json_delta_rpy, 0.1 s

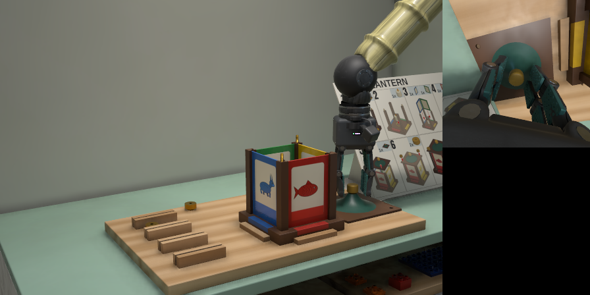R 607 -189 72, 0 0 -100, 79 61 0, 42. Camera 73 886 430, 62 -75 -22, -77 -64 -3

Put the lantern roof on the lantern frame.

{"arm": {"grip": 0.02}}
